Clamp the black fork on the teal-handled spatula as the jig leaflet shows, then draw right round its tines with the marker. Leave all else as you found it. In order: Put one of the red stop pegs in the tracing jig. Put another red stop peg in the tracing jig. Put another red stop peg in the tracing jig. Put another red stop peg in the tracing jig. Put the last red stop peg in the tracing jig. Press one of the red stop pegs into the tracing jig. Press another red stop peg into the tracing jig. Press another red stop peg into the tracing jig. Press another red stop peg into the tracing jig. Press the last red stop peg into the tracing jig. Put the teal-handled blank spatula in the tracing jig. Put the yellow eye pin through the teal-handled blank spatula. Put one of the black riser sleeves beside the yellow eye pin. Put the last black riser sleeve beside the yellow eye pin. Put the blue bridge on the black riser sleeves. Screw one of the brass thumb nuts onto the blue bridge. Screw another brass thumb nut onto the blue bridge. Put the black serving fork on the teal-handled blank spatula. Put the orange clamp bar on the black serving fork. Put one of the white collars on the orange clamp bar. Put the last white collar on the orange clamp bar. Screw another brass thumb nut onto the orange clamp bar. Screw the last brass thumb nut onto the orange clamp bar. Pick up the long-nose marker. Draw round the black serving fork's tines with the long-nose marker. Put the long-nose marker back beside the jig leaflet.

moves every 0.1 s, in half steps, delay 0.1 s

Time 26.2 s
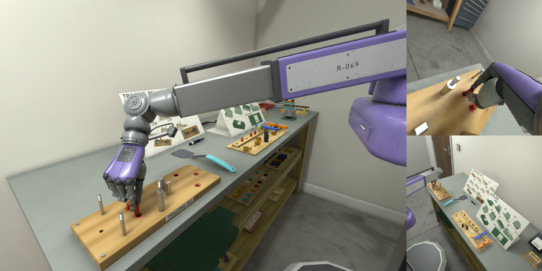C519 R458573348500600501482501402000t515540622i516562622m507533576r492529569l483531561e484517375

R503498501t501506497m500500499r500500498
hold
hold
hold
hold
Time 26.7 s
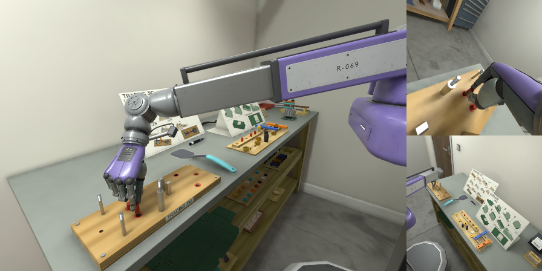C519 R458573348500600500482500402000t516540621i516562622m507533576r492529569l483531561e484518375

hold
hold
R503496501
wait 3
R502502504496500495500
R501506506493500490500
R500508504494500492500
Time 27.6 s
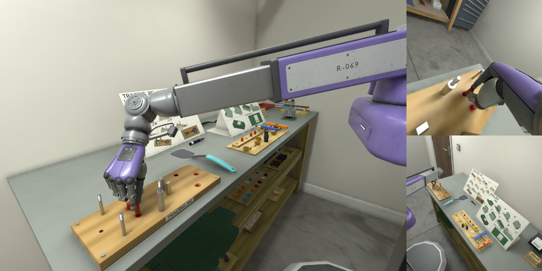C519 R459573348502600499482499402000t516540621i516563622m507533576r492529569l483531561e484518376

R503508501
R504508500
R503506501
R501504502
hold
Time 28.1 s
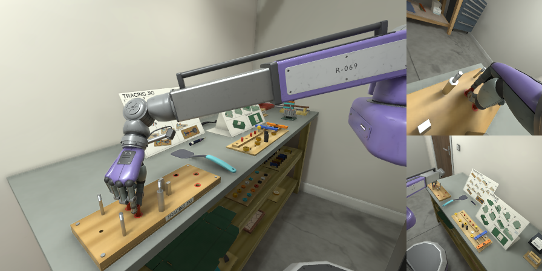C519 R459576348505600497482498402000t516540621i516563622m507533576r492529569l483531561e482521377

R503500501
hold
hold
hold
R501502502
